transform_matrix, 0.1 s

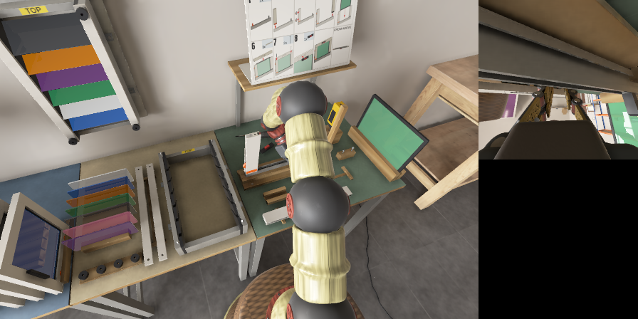R 499 -296 37, -66 -39 -64, 51 -86 -1, 23. Base. Head -19 52. Camera 51 164 867, 58 -20 -79, -32 -95 0
matrix: 0.550 0.506 -0.664 0.499 0.328 -0.863 -0.386 -0.296 -0.768 -0.005 -0.641 0.037; gripper: 0.023
base: 0.000 0.000 0.000
head: -0.330 0.900

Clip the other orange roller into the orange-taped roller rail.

matrix: 0.556 0.506 -0.660 0.500 0.326 -0.863 -0.387 -0.296 -0.765 0.000 -0.644 0.036
